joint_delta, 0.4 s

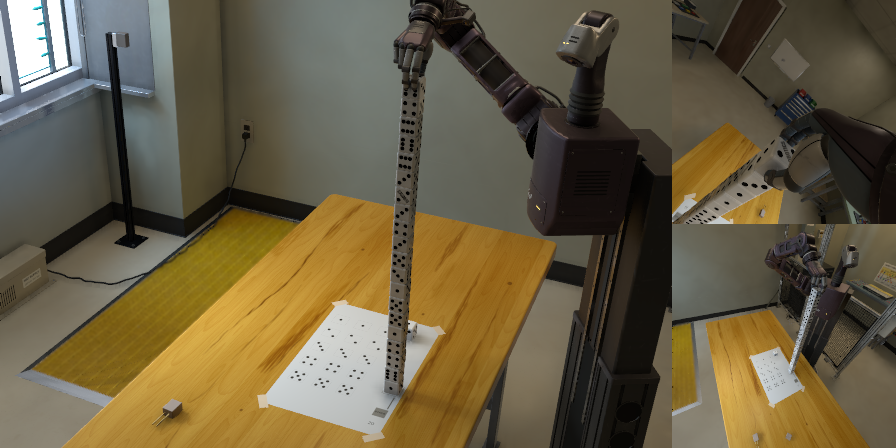R joints 131 42 -80 104 122 -66 11, 387 -11 738, 11 21 -97, 44 86 24, 34, tips 13 15 104, 20 61 106, 5 61 106, -9 36 47, -18 35 43. Torso joints 880. Base. Camera 661 1537 1261, -7 -88 -47, -100 7 2

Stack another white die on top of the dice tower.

R500500500501500500500510t500494500i500506500m500506500r500499500l500500500 B500500500
